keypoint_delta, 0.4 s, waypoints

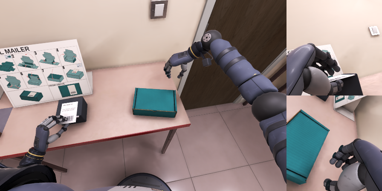R 155 506 484, 0 100 0, -99 0 13, 32, tips 15 23 125, 21 70 125, 4 71 125, -13 71 121, -28 73 109. L -351 577 263, 51 36 79, 9 88 -46, 17, tips 15 -31 124, 21 -62 126, 4 -63 125, -12 -63 122, -28 -65 109. Base. Head 9 54. Camera 661, 0 81 58, 100 0 0

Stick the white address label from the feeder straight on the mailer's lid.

R500500500495500501504500499t500500499i500500500m500500500r500500500l500500500 L500500500499488506501512493t500494500i500509500m500508500r500509500l500508500 B500500500
